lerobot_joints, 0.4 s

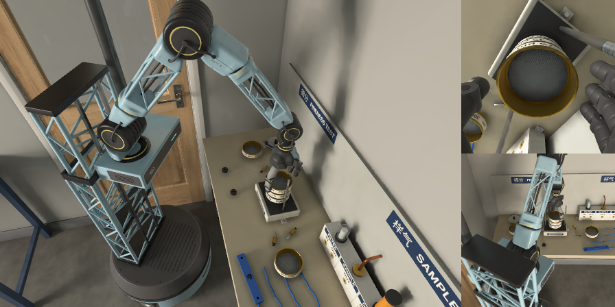R joints 0 34 14 112 -14 36 -37, 655 120 171, 0 0 -100, 49 87 0, 120, tips 0 -73 176, 30 70 178, 0 71 178, -30 70 179. Torso joints 570. Base. Camera 689 -664 1093, -21 67 -71, 96 28 -2
{"j1.pos": 0.1, "j2.pos": 34.1, "j3.pos": 14.5, "j4.pos": 112.1, "j5.pos": -14.0, "j6.pos": 35.6, "j7.pos": -37.1, "grip.pos": 79, "thumb_x.pos": 0.0, "thumb_y.pos": -73.0, "thumb_z.pos": 175.8, "index_x.pos": 30.3, "index_y.pos": 70.3, "index_z.pos": 178.3, "middle_x.pos": 0.0, "middle_y.pos": 70.7, "middle_z.pos": 178.3, "ring_x.pos": -30.3, "ring_y.pos": 70.1, "ring_z.pos": 178.6, "t1.pos": 569.5, "forward.pos": 0.0, "left.pos": 0.0, "turn_left.pos": 0.0}

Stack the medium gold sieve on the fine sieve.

{"j1.pos": -4.2, "j2.pos": 30.2, "j3.pos": 15.0, "j4.pos": 114.2, "j5.pos": -12.6, "j6.pos": 37.4, "j7.pos": -31.5, "grip.pos": 79, "thumb_x.pos": 0.0, "thumb_y.pos": -73.2, "thumb_z.pos": 175.8, "index_x.pos": 30.3, "index_y.pos": 70.7, "index_z.pos": 178.2, "middle_x.pos": 0.0, "middle_y.pos": 70.5, "middle_z.pos": 178.2, "ring_x.pos": -30.3, "ring_y.pos": 69.7, "ring_z.pos": 178.5, "t1.pos": 569.4, "forward.pos": 0.1, "left.pos": 0.0, "turn_left.pos": 0.0}
